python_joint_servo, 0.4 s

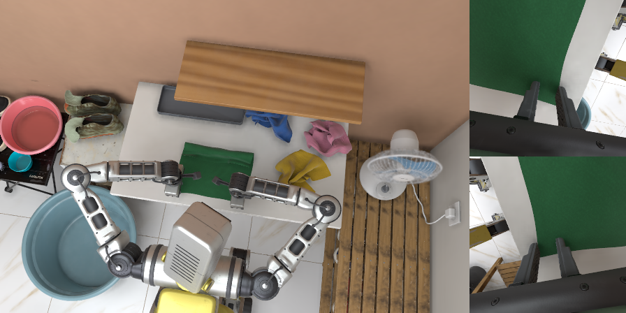R joints 101 36 -95 121 -82 87 -6, 343 -96 798, 0 0 -100, 100 1 0, 26. L joints 121 40 -118 123 -74 72 -15, 351 138 797, 0 0 -100, -100 -1 0, 26. Torso joints 221. Base. Camera -19 -168 2320, 32 7 -94, 16 -99 -2
right.servo_j([1.759, 0.629, -1.654, 2.120, -1.424, 1.512, -0.096])
right.gripper.move(0.026)
left.servo_j([2.113, 0.696, -2.061, 2.152, -1.283, 1.253, -0.257])
left.gripper.move(0.026)
torso.move(0.221)
base.move(0.000, 0.000, 0.000)

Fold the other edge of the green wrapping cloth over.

right.servo_j([1.746, 0.628, -1.663, 2.122, -1.441, 1.503, -0.094])
left.servo_j([2.098, 0.693, -2.070, 2.154, -1.302, 1.241, -0.250])
